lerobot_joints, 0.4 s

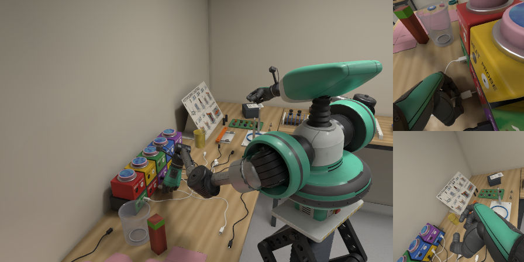R joints 61 78 -48 120 59 -49 115, 552 -243 361, 51 72 -47, 76 -63 -17, 16, tips 17 25 107, 17 69 108, 7 44 74, -10 40 66, -21 39 60. L joints 56 16 -52 52 22 -100 163, 600 251 19, 44 4 -90, 61 -74 27, 0, tips 16 -37 107, 19 -52 108, 6 -45 63, -10 -43 56, -22 -42 51. Torso joints 345. Base. Camera -451 842 895, 72 -54 -43, -62 -79 -4
{"right_j1.pos": 60.8, "right_j2.pos": 77.6, "right_j3.pos": -47.5, "right_j4.pos": 119.5, "right_j5.pos": 58.6, "right_j6.pos": -49.0, "right_j7.pos": 115.4, "right_grip.pos": 17, "right_thumb_x.pos": 17.4, "right_thumb_y.pos": 25.3, "right_thumb_z.pos": 106.6, "right_index_x.pos": 17.2, "right_index_y.pos": 68.5, "right_index_z.pos": 107.8, "right_middle_x.pos": 6.6, "right_middle_y.pos": 44.0, "right_middle_z.pos": 74.3, "right_ring_x.pos": -9.9, "right_ring_y.pos": 40.2, "right_ring_z.pos": 66.1, "right_little_x.pos": -21.4, "right_little_y.pos": 39.3, "right_little_z.pos": 59.9, "left_j1.pos": 56.2, "left_j2.pos": 15.6, "left_j3.pos": -51.7, "left_j4.pos": 52.0, "left_j5.pos": 21.9, "left_j6.pos": -100.1, "left_j7.pos": 163.2, "left_grip.pos": 0, "left_thumb_x.pos": 16.2, "left_thumb_y.pos": -36.9, "left_thumb_z.pos": 106.9, "left_index_x.pos": 19.0, "left_index_y.pos": -51.9, "left_index_z.pos": 108.2, "left_middle_x.pos": 6.4, "left_middle_y.pos": -45.1, "left_middle_z.pos": 62.6, "left_ring_x.pos": -10.0, "left_ring_y.pos": -43.1, "left_ring_z.pos": 55.6, "left_little_x.pos": -21.8, "left_little_y.pos": -41.7, "left_little_z.pos": 50.8, "t1.pos": 345.0, "forward.pos": 0.0, "left.pos": 0.0, "turn_left.pos": 0.0}

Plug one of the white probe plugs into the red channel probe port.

{"right_j1.pos": 60.8, "right_j2.pos": 77.5, "right_j3.pos": -47.5, "right_j4.pos": 119.5, "right_j5.pos": 58.5, "right_j6.pos": -49.1, "right_j7.pos": 115.4, "right_grip.pos": 17, "right_thumb_x.pos": 17.4, "right_thumb_y.pos": 25.1, "right_thumb_z.pos": 106.6, "right_index_x.pos": 17.3, "right_index_y.pos": 68.6, "right_index_z.pos": 107.7, "right_middle_x.pos": 6.6, "right_middle_y.pos": 44.0, "right_middle_z.pos": 74.4, "right_ring_x.pos": -9.9, "right_ring_y.pos": 40.2, "right_ring_z.pos": 66.2, "right_little_x.pos": -21.2, "right_little_y.pos": 39.3, "right_little_z.pos": 60.0, "left_j1.pos": 57.9, "left_j2.pos": 14.6, "left_j3.pos": -51.5, "left_j4.pos": 48.5, "left_j5.pos": 21.8, "left_j6.pos": -98.8, "left_j7.pos": 161.7, "left_grip.pos": 0, "left_thumb_x.pos": 18.1, "left_thumb_y.pos": -44.9, "left_thumb_z.pos": 102.9, "left_index_x.pos": 20.4, "left_index_y.pos": -45.1, "left_index_z.pos": 104.1, "left_middle_x.pos": 6.4, "left_middle_y.pos": -44.4, "left_middle_z.pos": 62.8, "left_ring_x.pos": -10.5, "left_ring_y.pos": -43.2, "left_ring_z.pos": 55.4, "left_little_x.pos": -22.2, "left_little_y.pos": -41.5, "left_little_z.pos": 51.2, "t1.pos": 345.1, "forward.pos": -0.1, "left.pos": -0.1, "turn_left.pos": 0.0}
